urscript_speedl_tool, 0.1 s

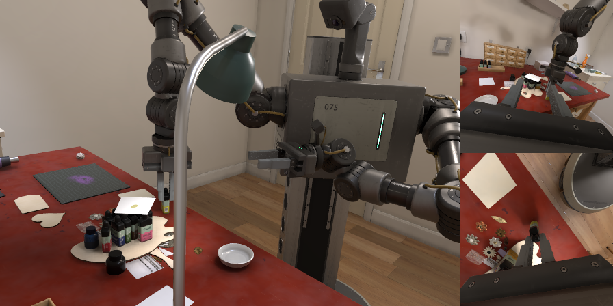R -134 380 821, 0 100 0, 95 0 30, 15. L 81 266 797, -95 0 -31, -31 -1 95, 50. Camera 430, 2 30 95, 100 -6 0

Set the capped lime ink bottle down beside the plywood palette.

speedl(in_tool([0.000, 0.000, 0.000, 0.00, 0.00, 0.00]), a=5) # right
rq_move(177) # right
speedl(in_tool([0.000, 0.000, 0.000, 0.00, 0.00, 0.00]), a=5) # left
rq_move(138) # left
